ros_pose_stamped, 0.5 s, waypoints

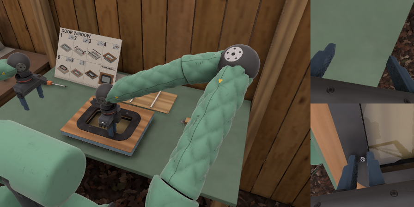R 556 -6 69, 0 0 -100, 98 -20 0, 17. L 642 396 122, 0 0 -100, -98 22 0, 88. Base. Camera -175 -299 870, 76 11 -64, 14 -99 1
right_pose: {position: {x: 0.5556, y: -0.0057, z: 0.0691}, orientation: {x: 0.774, y: 0.633, z: 0.000, w: 0.002}}
right_gripper: {position: 0.0170}
left_pose: {position: {x: 0.6419, y: 0.3956, z: 0.1217}, orientation: {x: 0.625, y: -0.781, z: -0.001, w: 0.002}}
left_gripper: {position: 0.0878}
base: {forward: 0.0000, left: 0.0000, turn_left: 0.000}

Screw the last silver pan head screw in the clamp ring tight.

right_pose: {position: {x: 0.5555, y: -0.0062, z: 0.0685}, orientation: {x: 0.359, y: 0.933, z: 0.000, w: 0.003}}
left_pose: {position: {x: 0.6419, y: 0.3957, z: 0.1216}, orientation: {x: 0.625, y: -0.781, z: -0.001, w: 0.002}}
